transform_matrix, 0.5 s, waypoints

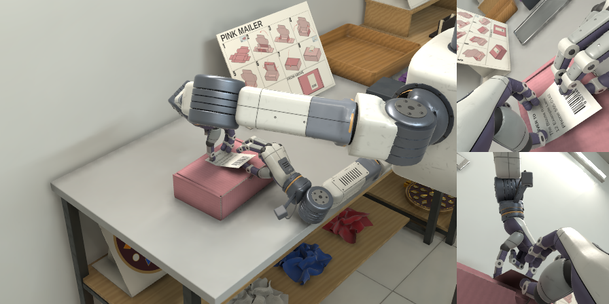R 500 120 108, 97 -2 -25, 25 -10 96, 25, tips 15 25 123, 23 65 125, 6 65 125, -10 40 65, -21 39 58. L 583 118 88, 3 0 -100, -2 100 0, 40, tips 15 -19 124, 24 -74 125, 7 -75 125, -10 -40 67, -21 -39 60. Base. Camera -285 1171 967, 52 -66 -54, -78 -62 0
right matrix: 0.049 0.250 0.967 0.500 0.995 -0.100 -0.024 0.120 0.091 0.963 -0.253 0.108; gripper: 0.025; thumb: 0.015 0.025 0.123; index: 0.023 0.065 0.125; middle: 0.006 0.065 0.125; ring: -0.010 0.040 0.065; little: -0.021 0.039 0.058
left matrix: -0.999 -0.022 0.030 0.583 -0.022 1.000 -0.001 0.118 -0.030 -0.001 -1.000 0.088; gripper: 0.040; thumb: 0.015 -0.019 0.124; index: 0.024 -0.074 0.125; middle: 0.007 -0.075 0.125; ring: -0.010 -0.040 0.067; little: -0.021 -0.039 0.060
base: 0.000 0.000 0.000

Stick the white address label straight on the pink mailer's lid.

right matrix: 0.049 0.250 0.967 0.477 0.995 -0.092 -0.027 0.120 0.082 0.964 -0.254 0.104; gripper: 0.026; thumb: 0.015 0.024 0.125; ring: -0.010 0.040 0.066; little: -0.021 0.039 0.059
left matrix: -1.000 -0.020 0.016 0.582 -0.020 1.000 -0.003 0.119 -0.016 -0.003 -1.000 0.072; gripper: 0.026; thumb: 0.013 -0.027 0.123; index: 0.025 -0.075 0.125; middle: 0.007 -0.076 0.126
